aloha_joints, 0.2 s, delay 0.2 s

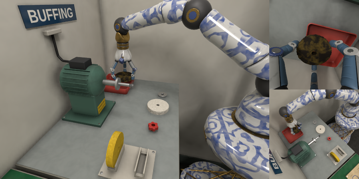R joints 18 51 -1 56 1 73 -2, 634 -193 80, 0 0 -100, 96 -29 0, 92, tips 0 -54 146, 47 27 146, -47 27 146. Torso joints 449. Base. Camera 395 510 427, 21 -83 -51, -97 -25 0
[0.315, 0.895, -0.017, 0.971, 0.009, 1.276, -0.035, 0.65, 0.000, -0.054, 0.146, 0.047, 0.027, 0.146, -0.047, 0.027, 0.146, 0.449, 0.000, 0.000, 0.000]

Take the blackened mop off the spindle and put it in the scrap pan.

[0.314, 0.891, -0.017, 0.977, 0.009, 1.273, -0.035, 0.55, 0.000, -0.032, 0.144, 0.016, 0.011, 0.140, -0.016, 0.012, 0.140, 0.449, 0.041, -0.012, 0.000]
